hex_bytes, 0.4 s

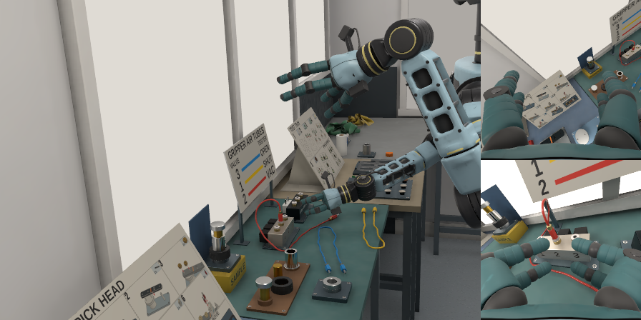R 150 647 1645, -97 25 -6, 3 34 94, 24, tips 19 -20 109, 19 20 109, -19 21 109, -19 -21 109. L 119 178 1042, -73 48 50, 68 41 61, 112, tips 19 66 131, 19 -66 131, -19 -66 131, -19 66 131. Base. Camera 737, -2 27 96, 100 7 0

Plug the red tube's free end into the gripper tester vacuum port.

78E9436C69DA4DD87BC7B800800800800800800800800800800800800804803802800800800000800800800800800800800800800800800800800800800
